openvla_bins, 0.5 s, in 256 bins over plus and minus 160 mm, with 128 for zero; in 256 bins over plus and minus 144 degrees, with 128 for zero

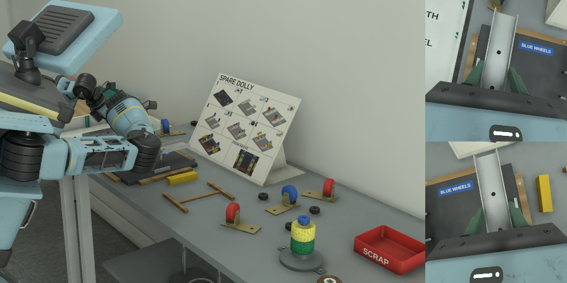R -197 23 2029, 45 67 59, 59 27 -76, 53. L -342 -50 2211, 45 66 61, 59 29 -75, 53. Base. Camera 809, 0 -94 -35

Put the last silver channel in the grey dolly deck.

121 138 141 128 128 128 99 134 147 123 128 128 128 99 128 128 128
